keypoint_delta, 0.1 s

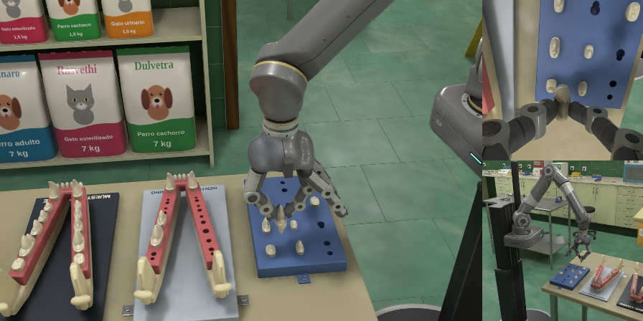R 60 674 776, 2 100 0, 99 -2 16, 10, tips 0 -18 176, 30 106 170, 0 15 178, -30 108 170. Base. Camera 1754, -1 59 81, 100 2 0

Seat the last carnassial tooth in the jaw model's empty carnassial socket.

R430494497514500501494500500t500505498i500499501m500494497r500498501 B500500500
